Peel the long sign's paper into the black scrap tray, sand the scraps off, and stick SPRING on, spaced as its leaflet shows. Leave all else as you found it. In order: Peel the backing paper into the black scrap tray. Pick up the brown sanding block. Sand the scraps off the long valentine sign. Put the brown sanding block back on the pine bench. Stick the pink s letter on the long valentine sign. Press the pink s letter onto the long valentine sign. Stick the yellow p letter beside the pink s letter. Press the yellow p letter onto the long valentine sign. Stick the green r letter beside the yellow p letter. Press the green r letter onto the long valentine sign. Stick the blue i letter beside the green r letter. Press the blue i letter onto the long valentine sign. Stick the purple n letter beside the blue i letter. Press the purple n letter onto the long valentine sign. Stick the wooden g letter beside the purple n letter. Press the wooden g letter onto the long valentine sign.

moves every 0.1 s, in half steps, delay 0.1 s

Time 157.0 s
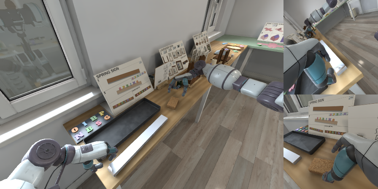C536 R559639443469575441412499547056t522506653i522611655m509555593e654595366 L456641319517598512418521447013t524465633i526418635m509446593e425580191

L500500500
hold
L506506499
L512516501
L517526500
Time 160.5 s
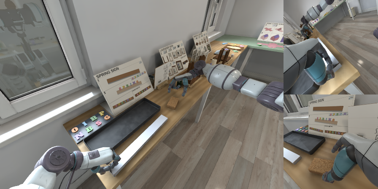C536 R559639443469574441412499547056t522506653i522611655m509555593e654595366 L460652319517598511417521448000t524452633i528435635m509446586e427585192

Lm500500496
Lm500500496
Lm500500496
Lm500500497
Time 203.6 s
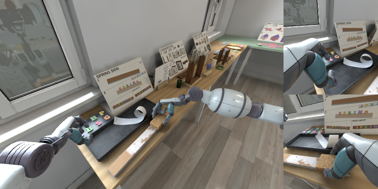C536 R517644379455574450425499566035t522520653i523595655m509556579e665612342 L437617341545581539549514414024t524473633i525411635m509446593e420566183

R418512404
R416512402t503540490i504461489
R416512402
R416512402
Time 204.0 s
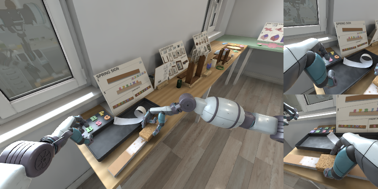C536 R501644360455574450425499566035t522520653i521595654m509556579e654622336 L437617342545581539549514414024t524473633i525411635m509446593e420566183

R417512405
R416512402
R416512402
R416512402
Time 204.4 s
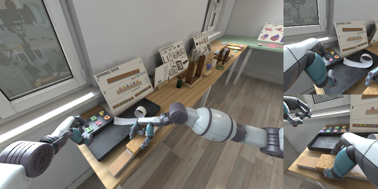C536 R484644342455574450425498566035t523520653i521595654m509556579e638632327 L437617342545581539549514414024t524473633i525411635m509446593e420566183

R418512404
R418512404
R418512404
R416512402
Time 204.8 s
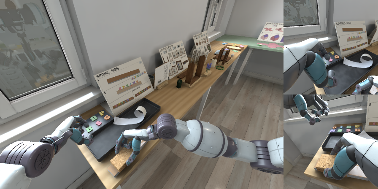C536 R468644323455574450425498566035t523520653i521595654m509556579e622639316 L437617342545581539549514414024t524473633i525411635m509446593e420566183

R450512442
R512514511
R563514571
R583514595
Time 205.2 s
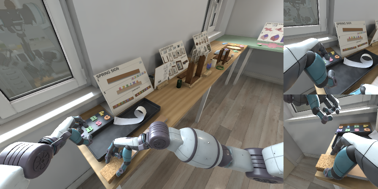C536 R466644321455574450425498566035t523519653i521595654m509556579e621639315 L437617341545581539549514414024t524473633i525411635m509446593e420566183

R585514596
R583514595
R582514594
R583514595
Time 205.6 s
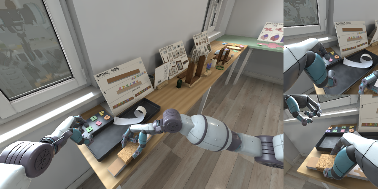C536 R483644340454574450425498566035t523519653i521595654m509556579e637633326 L437617341545581539549514414024t524473633i525411635m509446593e420566183

R585514596
R585514596t500540489
R583514595
R583514595
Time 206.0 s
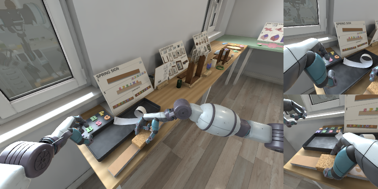C536 R499644359454574450425498566035t523519653i521595654m509556579e652624335 L437617341545581539549514414024t524473633i525411635m509446593e420566183

R583514595
R586514594
R586514594
R583514595
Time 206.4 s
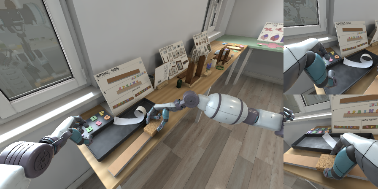C536 R515644377454574450425498566035t523520653i521595654m509556579e665613341 L437617341545581539549514414024t524473633i525411635m509446593e420566183

R583514595
R584514593
R568512575
R538512540
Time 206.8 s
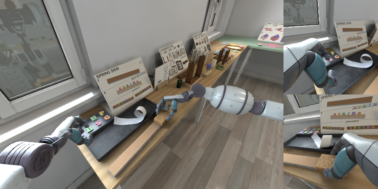C536 R531644395454574450425498566035t523520653i521595654m509556579e672606345 L437617341545581539549514414024t524473633i525411635m509446593e420566183

hold
hold
R502514501
R502504501 L510506509498498499500
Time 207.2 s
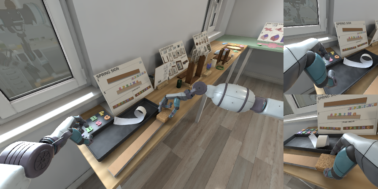C536 R532644396454574450425498566035t523520653i521595654m509556579e673605345 L437617341545581539549514414024t524473633i525411635m509446593e420566183

R502488501 L530516523495496497500
R506468509 L554528539490496493500e506540545
R512446522498496499500 L571538548485494490500e510552564
R526452544500492500500 L581542555483492489500e515562575
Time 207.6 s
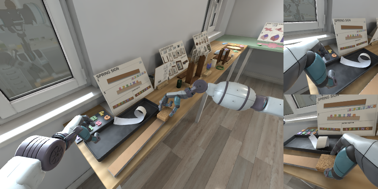C536 R533638398456574449424499565035t521520653i521595655m509556579e674602347 L447622348547581535552506415024t524473633i525411635m509446593e421573191

R543482572500486500500 L585546557483492489500e520568581
R554504592500482500500 L585544560484492492500e523566583
R557510599498480499500 L585544560484492492500e527562586
R557512599498480499500 L585546557483492489500
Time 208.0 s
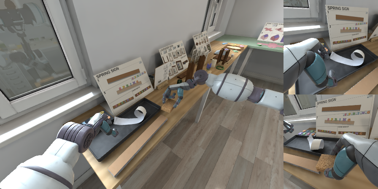C536 R543637414462574445417499556035t521520653i521595655m509556579e669599354 L464631359552581529557493418024t524473633i525411635m509446593e426587208

R556516596500480500500 L581546555483492489500
R546526579501484498500 L571550545487494491500
R528544548501490498500 L549556531492496494500
R513552521 L527562513
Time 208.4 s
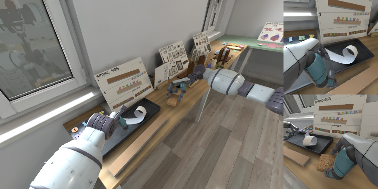C536 R553642430468574440412499547035t520520653i521595655m509556579e659599361 L478641369556579523559481422024t524473633i525411635m509446593e433597222

R503548502 L512560503498498499500e517522507
R501534498 L505554496e512516501
R501522498 L501544498e509512497
R500514500t501521497i503479497 L505534496
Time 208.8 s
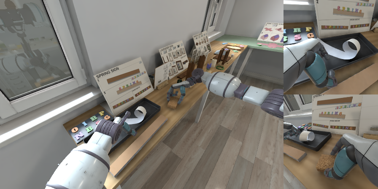C536 R553649431468574441411499546035t521520653i521595654m509556579e656601360 L480652369557579523560480422024t524473633i525411635m509446593e436601223

R500512500t499500500i500500501 L506516494
Rt500499500i500501500 L511506488
L513500487
Rt499500500i500500499 L516500487
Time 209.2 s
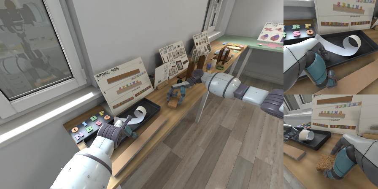C536 R553650431468574441411499546039t521517653i521597655m509556579e656601360 L482654367557579523560480422024t524473633i525411635m509446593e437602221

Rt499499500 L516500487
Rt499496500i500504500m500500501 L516500484
Rt500492499i500509500m500499506 L512500486
Rt501491500i500512500m500500507 L509500490
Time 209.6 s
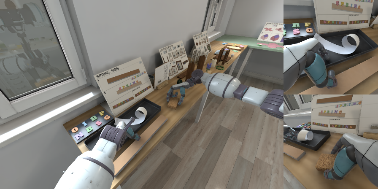C536 R553650431468574441411499546044t520514653i521601655m509556580e656601360 L485654364556579523560480422024t524473633i525411635m509445593e437603219

Rt501491500i500511500m500500507
R500492500t501493500i500508500m500500507 L500498500
R500480500t500496500i500503500m500499506 L495490504
R500464500m500499505 L494478506
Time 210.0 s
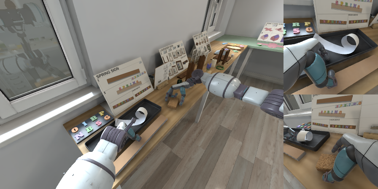C536 R553649431468574441411499546059t521504653i521613655m509555590e657601360 L485653364557579523560480422024t524473633i525411635m509446593e437603219

R500452500 L492464504
R500444500 L483452503501500503500
R500442500 L468442500502498504500e475470498
R500448500 L445450499504494505500e475468488
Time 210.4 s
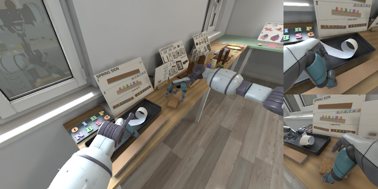C536 R553638431469574441411499546059t521504653i521612655m509555592e660597361 L482644365555580524561482423024t524473633i525411635m509446593e434599219

R502458501 L419470498507488507500e481474475
R500470500 L402488502510486509500
R500486500 L396496504511486512500
L397500510511486512500
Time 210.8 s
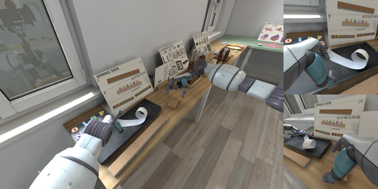C536 R553631430469574441411499546059t521504653i521612655m509555592e661595362 L463640365547582533568490427024t524473633i525411635m509446593e431595214

L402502520510488509500
L408510532507492507500e494492513
L416514542504494505500e494492530
L425518551502496504500e500496543
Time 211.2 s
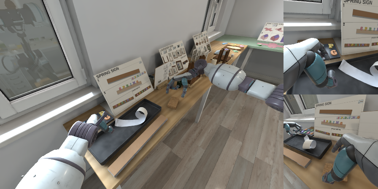C536 R553631431469574441411499546059t521504653i521612655m509555592e661595362 L444641372541582540573497431024t524473633i525411635m509446593e430593216

L432522558e502500554
L438524560502498501500e504500558
L447530553e506502555
L460528541
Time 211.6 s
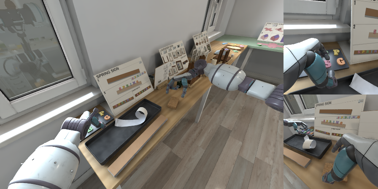C536 R553632431469574441411499546059t521504653i521612655m509555592e661595362 L430646383540582541573498432024t524473633i525411635m509446593e430593227

R500500500 L477530523
L489522509
hold
hold
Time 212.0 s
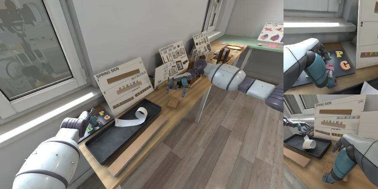C536 R553632431469574441411499546059t521504653i521612655m509555592e661595362 L427650386540582541573498432024t524473633i525411635m509446593e432594231

L500500500
hold
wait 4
L498504499
L496512502500498500500
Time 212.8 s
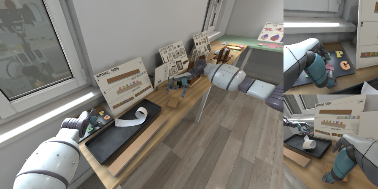C536 R553631431468574441411499546059t521504653i521612655m509555592e661595362 L427650386540582541573499432024t524473633i525411635m509446593e432594231

L496518502
L499520502500498500500
L499516502
L500512500
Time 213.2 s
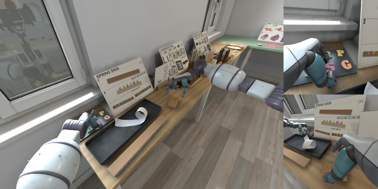C536 R553631431468574441411499546059t521504653i521612655m509555592e661595362 L426653387539582542574499433024t524473633i525412635m509446593e433595231

L501510498
L500506500
Lt500496500i500503501
L502504501t500495500i500504501
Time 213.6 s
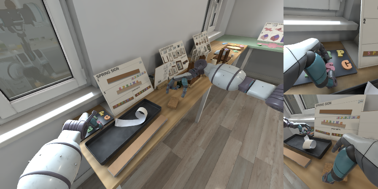C536 R553632431468574441411499546059t521504653i521612655m509555592e661595362 L426653387539582542574499433024t524473634i525412635m509446593e433595231

Lt500499500i500504501
Li500505500
Li500505500
Li501505500
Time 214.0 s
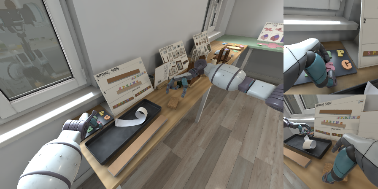C536 R553631431468574441411499546059t521504653i521612655m509555592e661595362 L426653387539582542574499433021t524472634i526418635m509446593e433595231

Li501505500
Li501505500
L502502501i500505500
Lt500498499i500501499
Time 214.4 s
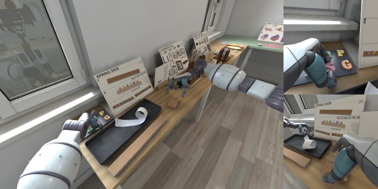C536 R553631431468574441411499546059t521504653i521612655m509555592e661595362 L426653387539582542574499433019t524473634i526422636m509446593e433595231

Lt500495498i500503498m500500498
Lt500492498i501506497m500501496
Li501508497
Lm500500496
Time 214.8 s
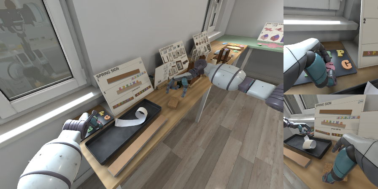C536 R553631431468574441411499546059t521504653i521612655m509555592e661595362 L427653387539582542574499433017t525470635i526420636m509446590e433595231

L500504500t500494497m500500496
Lm500500496
Lm500500496
R492500487t500502500i500499500 L500500500
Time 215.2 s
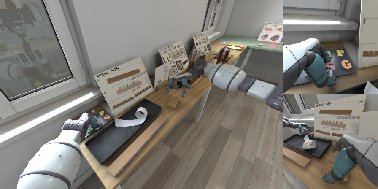C536 R553631431468574441411499546059t521504653i521612655m509555592e661595362 L427653387539582542574499433017t525470635i526420636m509446585e433595231

R477500465498500499500t500508501i500494501m500500499 L500492500m500500496
R459502439498502496500t500503500i500498500m500500501 L503478499
R448502416t500504500i500496500m500500501 L505460496t499496497i501508496m500500496
R441500405498502496500t501510500i501491500m500500498e522510478 L521454480t499498497i501506497m500499497
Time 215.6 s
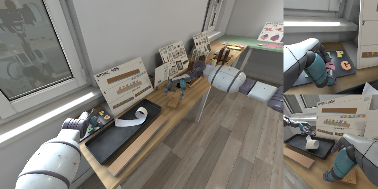C536 R546632420470574440412502547053t521508653i521609655m509554593e664597359 L427649387539582542574499433017t525470635i526420637m509446581e432594230

R439500401497504498500t500498500i500501500m499500500e518510481 L544458457t499499497i501505497m500498499
R439500401497504498500i500503500m500500501 L564468437t499499498i501506497m500499501
R438502398497504498500m500500502 L574472427t499498498i501507497m500499501e496500427
R437500400498502496500 L575480421t499497499e497500426
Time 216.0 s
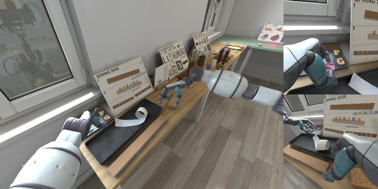C536 R534632399470574440413505549054t521507653i522609655m508554593e666600355 L438642375539582542575499434018t524470634i526420636m509445580e431594218

R439500401498502496500 L572486418t499496498i501508497m500500499e499500422
R438502403497502498500 L568496413500502500500t500495498i502509496e503500420
R438500403497504498500 L565498411502502501500t500494497e504496418
R438500403497504498500 L563504407502502501500e508492416
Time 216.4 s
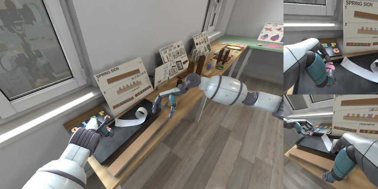C536 R521632379471574439414508551055t521506653i522609655m508555593e664604353 L452640358538582543575501434018t525470635i526419636m509445579e431594202

R437502400496502495500 L559508405502502501500t499495497e509490415
R437500400498502496500 L557510405502502501500e512488414
R437502400498504496500 L555516404502502501500e514486415
R438500403497504498500 L552516412e514484422
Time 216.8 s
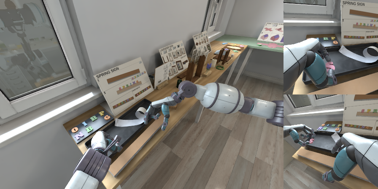C536 R508632358471573438416512553055t521506653i522609655m508555593e656610350 L464641338537582544575503433017t524470635i526419636m509445579e434592184

R439502401497502498500 L545524422502502501500e516488434
R443502409498502496500 L531532446e517496454
R452500424498502496500 L514536476500500500500e515506478
R468500452 L503526495t499497497i501507497m500499499
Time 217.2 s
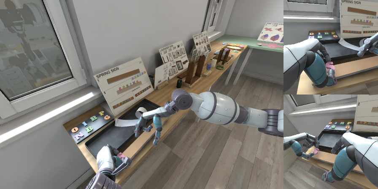C536 R497632340472573437417515554055t521506653i522609655m508555593e646618346 L470646327536582545574504433017t524470635i526419636m509445579e438592174

R484502477 L502516501t499499498i500505498
Lm500500501
L500500500i501506497m500501502
Lm500501503
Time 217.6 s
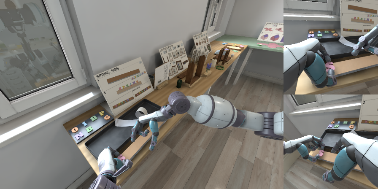C536 R495632337472573437417515554055t521506653i522609655m508555593e643620345 L470648327536582545574504433018t524470634i526419636m509444580e438592174

hold
hold
L499504502501502503500
L497510501502504504500
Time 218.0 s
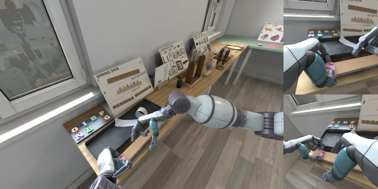C536 R495633337472573437417515554055t521506653i522609655m508555593e643620345 L470649327536582545574504433018t524470634i526420636m509445581e438592174

L498512499
L501510498t500499499i500504499
L502506501i500501500
L500504500t500501500i500499500
